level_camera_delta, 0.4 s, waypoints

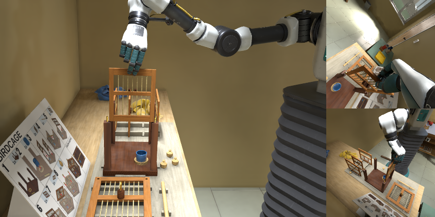R -82 226 955, -22 98 2, 14 5 -99, 2, tips 15 37 126, 20 55 126, 4 54 125, -9 40 66, -21 39 59. Base. Camera 621, 2 34 94, 100 -5 0

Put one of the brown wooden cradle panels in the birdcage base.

R499624500500500500498t500514496i500494498m501493497r500500500l500500500 B500500500
